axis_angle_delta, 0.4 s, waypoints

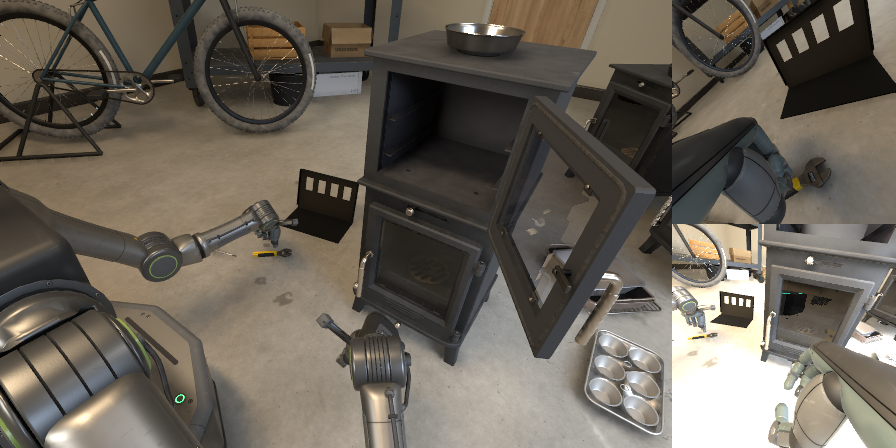R 459 -351 264, 0 43 -90, 100 0 0, 11, tips 21 35 128, 21 76 130, 8 52 89, -12 48 78, -26 46 71. L 786 204 44, 0 0 -100, -72 -69 0, 0, tips 28 -56 98, 20 -64 150, 7 -52 93, -12 -47 85, -27 -45 75. Camera 55 -580 921, 66 46 -59, 59 -81 3

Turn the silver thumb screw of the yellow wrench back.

right gripper: 1.1; thumb: 0.0 0.0 0.0; index: 0.0 0.0 0.0; middle: 0.0 0.0 0.0; ring: 0.0 0.0 -0.1; little: 0.0 0.0 0.0
left position: 1.4 1.7 1.2; rotation: 0.52 0.01 -0.86 3.0; thumb: -0.4 0.3 -0.2; index: 0.1 0.6 -0.1; middle: 0.0 0.0 -0.4; ring: 0.0 0.0 -0.6; little: 0.1 0.0 -0.4
